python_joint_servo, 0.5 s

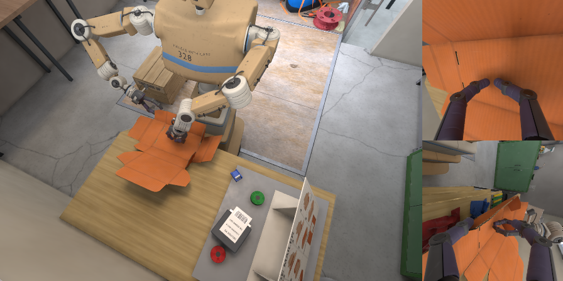R joints 72 76 -112 124 -10 17 43, 289 -181 926, 17 87 -47, 0 47 88, 69, tips 0 -43 146, 0 43 147. L joints 94 -5 -115 71 -45 16 77, 404 -56 880, -2 -37 -93, 11 92 -37, 6, tips 0 10 145, 0 -13 146. Torso joints 518. Base. Camera 795 301 1833, -41 -16 -90, -29 96 -4
right.servo_j([1.254, 1.332, -1.949, 2.163, -0.178, 0.298, 0.753])
right.gripper.move(0.069)
right.move_thumb(0.000, -0.043, 0.146)
right.move_index(0.000, 0.043, 0.147)
left.servo_j([1.640, -0.095, -2.005, 1.238, -0.782, 0.276, 1.336])
left.gripper.move(0.006)
left.move_thumb(0.000, 0.010, 0.145)
left.move_index(0.000, -0.013, 0.146)
torso.move(0.518)
base.move(0.000, 0.000, 0.000)

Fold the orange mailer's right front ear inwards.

right.servo_j([1.399, 1.152, -1.913, 2.106, -0.229, 0.252, 0.969])
right.gripper.move(0.070)
right.move_thumb(0.000, -0.044, 0.146)
right.move_index(0.000, 0.042, 0.146)
left.servo_j([1.627, -0.097, -2.011, 1.233, -0.774, 0.267, 1.331])
left.gripper.move(0.027)
left.move_thumb(0.000, 0.032, 0.151)
torso.move(0.517)
